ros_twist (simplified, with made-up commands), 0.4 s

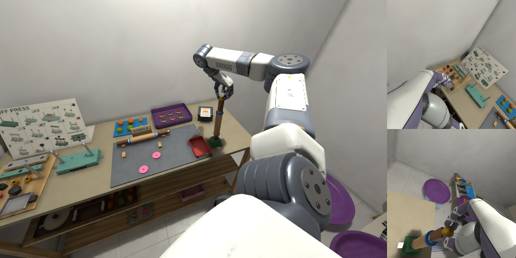R 420 -649 358, 0 0 -100, -78 -62 0, 17, tips 15 28 124, 24 60 126, 6 61 125, -10 43 56, -22 42 51. L 540 297 466, 40 -71 -58, -79 -59 18, 96, tips 15 12 123, 21 -106 124, 4 -106 125, -13 -107 122, -28 -104 102. Base. Head -49 42. Camera 105 -63 723, 49 -56 -67, -75 -66 0

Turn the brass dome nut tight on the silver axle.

right_twist: {linear: {x: -0.002, y: 0.000, z: 0.002}, angular: {x: 0.00, y: -0.01, z: -0.36}}
right_gripper: {position: 0.002}
right_thumb: {thumb_x: 0.000, thumb_y: 0.000, thumb_z: 0.000}
right_index: {index_x: 0.000, index_y: 0.000, index_z: 0.000}
right_middle: {middle_x: 0.000, middle_y: 0.000, middle_z: 0.000}
right_ring: {ring_x: 0.000, ring_y: 0.000, ring_z: 0.000}
right_little: {little_x: 0.000, little_y: 0.000, little_z: 0.000}
left_twist: {linear: {x: 0.000, y: 0.000, z: 0.000}, angular: {x: 0.00, y: 0.00, z: 0.00}}
left_gripper: {position: 0.096}
left_thumb: {thumb_x: 0.000, thumb_y: 0.000, thumb_z: 0.000}
left_index: {index_x: 0.000, index_y: 0.000, index_z: 0.000}
left_middle: {middle_x: 0.000, middle_y: 0.000, middle_z: 0.000}
left_ring: {ring_x: 0.000, ring_y: 0.000, ring_z: 0.000}
left_little: {little_x: 0.000, little_y: 0.000, little_z: 0.000}
cmd_vel: {linear: {x: 0.000, y: 0.000}, angular: {z: 0.000}}
head: {pan: 0.00, tilt: 0.00}
